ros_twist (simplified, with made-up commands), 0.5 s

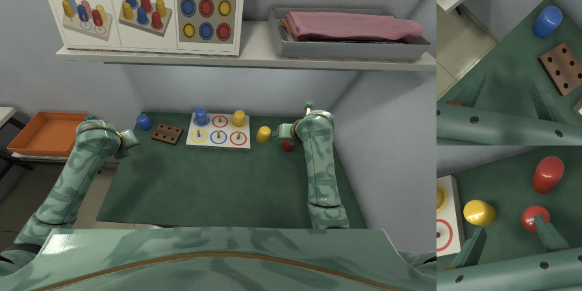R 484 -264 99, 51 -4 -86, -7 -100 1, 76. L 418 331 119, 44 24 -87, 49 -87 1, 70. Base. Head 0 58. Camera 120 0 605, 53 0 -85, 0 -100 0

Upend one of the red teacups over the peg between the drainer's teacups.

right_twist: {linear: {x: -0.029, y: -0.081, z: -0.015}, angular: {x: -0.01, y: 0.01, z: -0.10}}
right_gripper: {position: 0.076}
left_twist: {linear: {x: 0.000, y: 0.000, z: 0.000}, angular: {x: 0.00, y: 0.00, z: 0.00}}
left_gripper: {position: 0.070}
cmd_vel: {linear: {x: 0.000, y: 0.000}, angular: {z: 0.000}}
head: {pan: 0.00, tilt: 0.00}
